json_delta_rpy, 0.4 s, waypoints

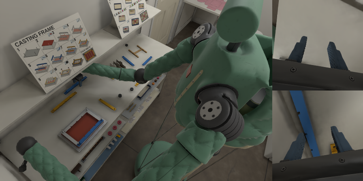R 874 -282 860, -1 0 -100, -91 42 1, 57. L 844 360 935, 0 0 -100, 96 -28 0, 46. Base. Camera 389 625 2027, 1 -63 -78, -98 -15 12

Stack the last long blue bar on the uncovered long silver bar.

{"right": {"position": {"x": 6.9, "y": 1.6, "z": -23.4}, "rotation": {"roll": 0.1, "pitch": -0.4, "yaw": -0.5}}, "left": {"position": {"x": 0.0, "y": 0.0, "z": 0.1}, "grip": 0.41}}
